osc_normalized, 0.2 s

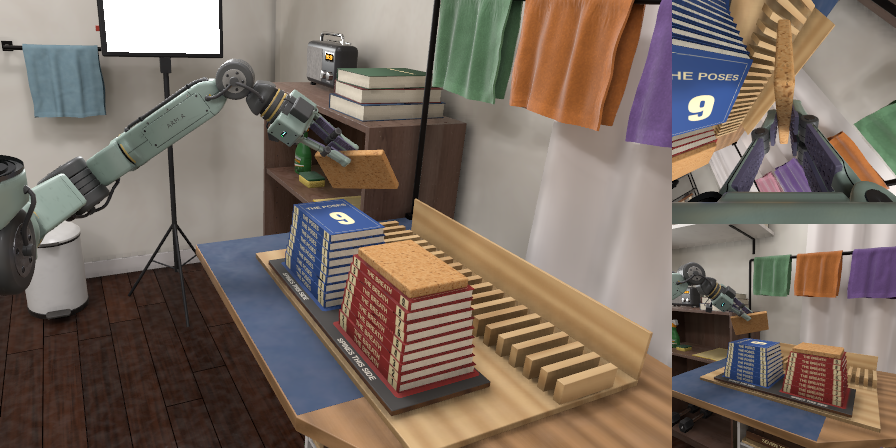R 827 197 257, 78 -30 -54, 61 55 57, 14. Base. Camera 339 -748 526, 42 83 -36, 90 -43 5

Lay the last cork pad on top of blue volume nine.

[-0.096, -0.070, -0.002, 0.096, -0.094, -0.163, 0.89, 0.000, 0.000, 0.000]
